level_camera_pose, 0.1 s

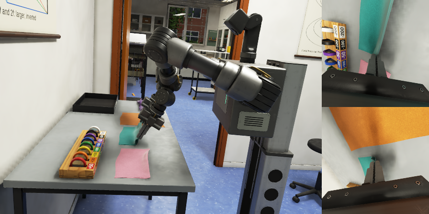R -62 419 1323, -47 88 -1, 88 47 2, 2. L -58 419 1096, -47 88 -1, 88 47 2, 2. Base. Camera 464, 2 25 97, 100 -9 0
R485605581453588499588547502002 L485605524453588499588547502002 B500500500

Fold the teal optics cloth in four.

R488608581453589499589547502000 L489608524453588499588547502001
